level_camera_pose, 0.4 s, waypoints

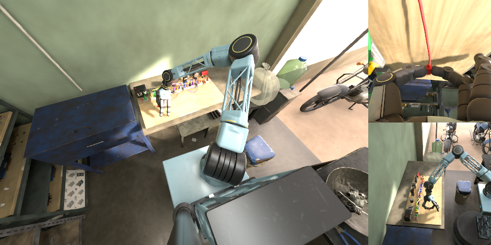R -204 802 641, -39 89 -24, 51 -1 -86, 6, tips 0 -17 156, 30 106 171, 0 12 160, -30 96 176. Camera 856, 0 86 51, 100 0 0
R449701410461589476551499414006t500500500i500500500m500500500r500500500

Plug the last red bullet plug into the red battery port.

R449693410461589476551499414000t500507497i500494504m500485491r500498500
